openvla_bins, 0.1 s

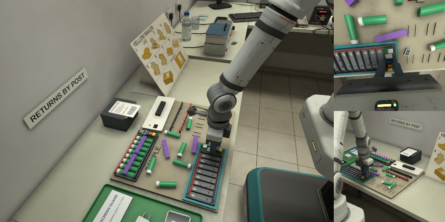R 166 128 769, 5 75 66, 33 -64 69, 22. Base. Camera 1408, -5 -75 -66

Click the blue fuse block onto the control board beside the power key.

128 128 128 128 128 128 74 128 128 128
